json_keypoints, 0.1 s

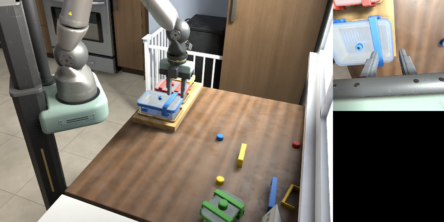R 359 -202 131, 0 0 -100, 72 -70 0, 40. Base. Camera -36 -1087 686, 31 78 -55, 93 -37 1
{"arm": {"points": [359.7, -202.3, 251.4, 338.0, -181.7, 131.5, 380.8, -223.3, 131.4]}, "base": [0.0, 0.0, 0.000]}

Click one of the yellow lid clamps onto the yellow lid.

{"arm": {"points": [386.4, -254.7, 259.7, 364.5, -234.2, 139.7, 407.6, -275.5, 139.7]}, "base": [-0.3, -0.1, 0.000]}
